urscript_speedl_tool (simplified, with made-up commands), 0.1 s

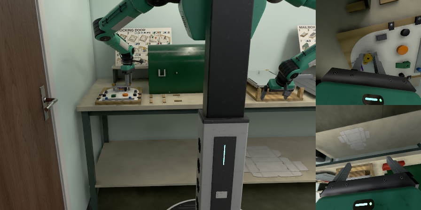R 589 438 1389, -1 81 59, -100 0 -2, 110. L -198 458 1812, 0 100 0, -35 0 -94, 33. Base. Camera 532, 0 32 95, 100 1 0

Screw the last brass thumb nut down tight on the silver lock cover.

right: speedl(in_tool([0.000, 0.000, 0.000, 0.00, 0.00, 0.00]), a=5)
right: rq_move(0)
left: speedl(in_tool([0.000, 0.000, 0.000, 0.00, -0.01, -2.13]), a=5)
left: rq_move(179)
set_base([0.000, 0.000, 0.00])
